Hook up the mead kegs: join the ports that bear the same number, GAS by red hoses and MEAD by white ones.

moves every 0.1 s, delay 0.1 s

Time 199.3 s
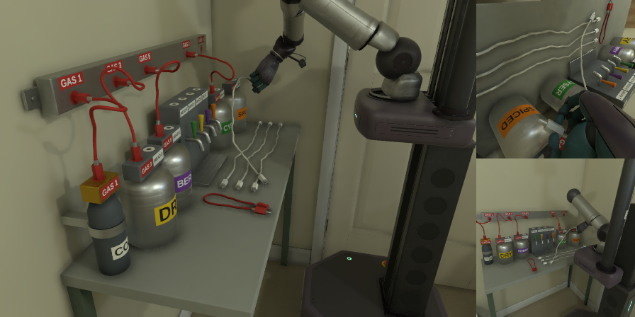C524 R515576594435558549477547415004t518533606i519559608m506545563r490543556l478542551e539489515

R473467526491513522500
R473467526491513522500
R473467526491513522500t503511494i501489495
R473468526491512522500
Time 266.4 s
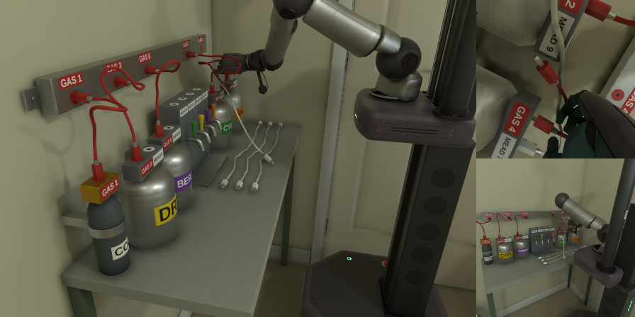C524 R490563602474526593404500473011t517528607i518565607m506544574r490540566l478540559e534498489

hold
hold
Ri499501501
Rt500505500i500496501
hold
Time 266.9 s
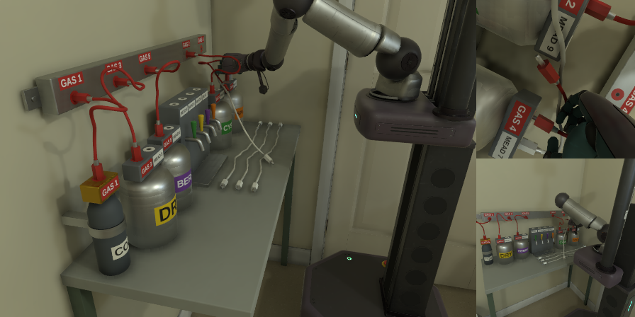C524 R491564602474526593404500473012t517528607i517565607m506544574r490540566l478540559e534498489

Ri501495500
Rt500502500i501494500
Ri501495500
Rt500502500i500495500
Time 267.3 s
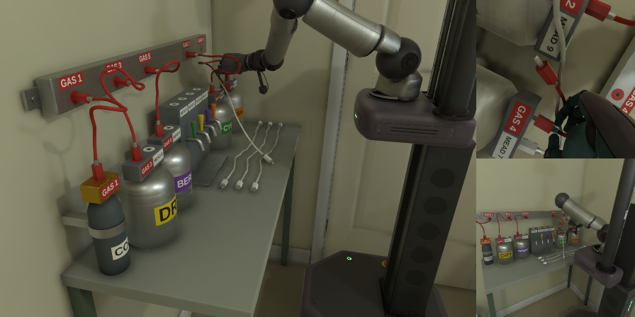C524 R491564602474526593404500473004t517533607i518560608m506543574r490540566l478540559e534498489

Rt500503500i500494500
Rt500503499
Rt500499499i500499499
Rt501511494i502488492m500500499r500500498l501500499
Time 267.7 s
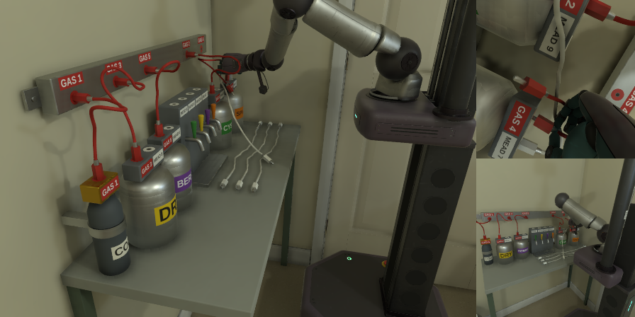C524 R490563602474526593404500473000t517535607i518555609m506543574r490540566l478540559e534498489

Rt503521486i505479484m500500497r500500497l500500497
Rt504528480i506474478r500500497l501500497
Rm500500497r500500497
Rm500500497r500500497l501501498
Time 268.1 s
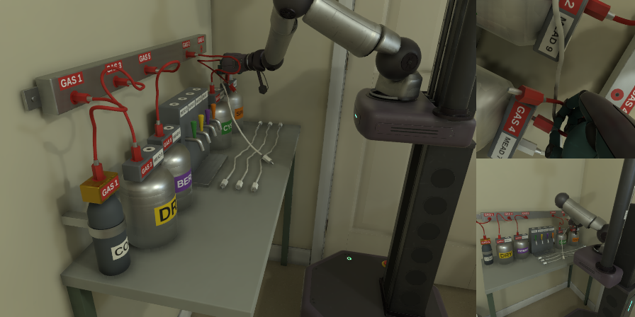C524 R490563602474526593404500473000t518537605i519553607m506543572r490540564l479540557e534498489

Rm500500497r500500497l500500498
Rm500500497r500500497l500500498
Rm500500497r500500497l500500498
hold
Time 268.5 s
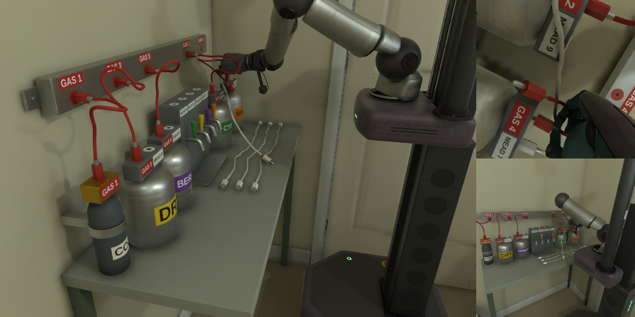C524 R490563602474526593404500473000t518538605i519553607m506544568r490540560l479540554e534498489

Rm500500497r500501498l500501498
hold
R501500501
R501501501m500501498r499501499l500501499
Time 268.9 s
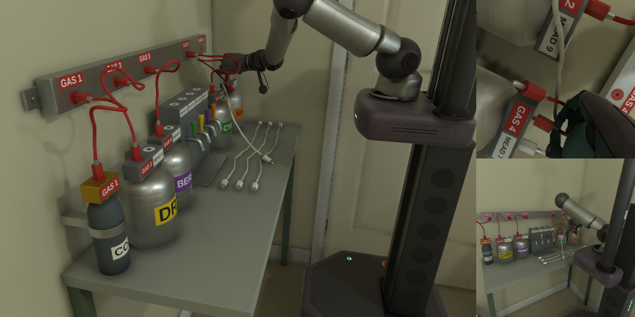C524 R490563602474526593404500473000t518538605i519553607m507544564r490541558l478541552e534498489

R500503501501500500500
R500505502
R501508501r500501499
R502512501
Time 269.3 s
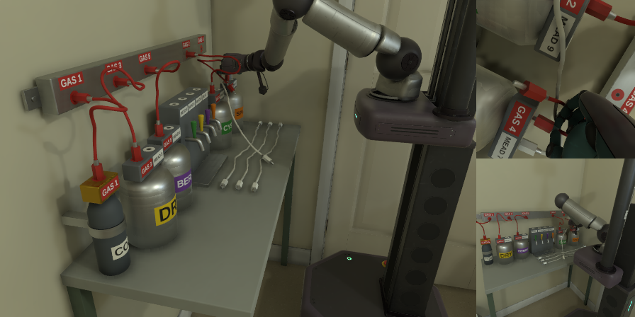C524 R490564602474526593404500473000t518538605i519553607m507545563r490542557l478542551e534499489

R502515501
R503516502
R503517502
hold
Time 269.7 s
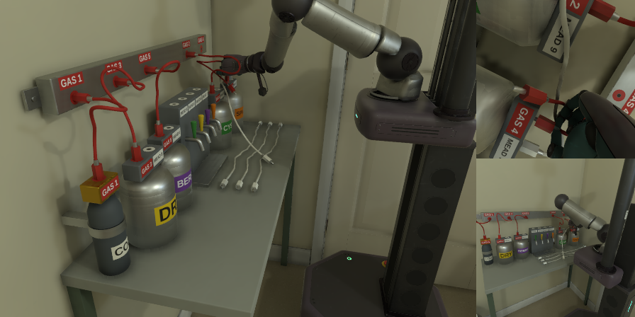C524 R490565602474525593404499473000t517538605i519554607m507545563r490542556l478542551e533500490

R503516501
hold
hold
R504509500t505523483i506474480r500501499
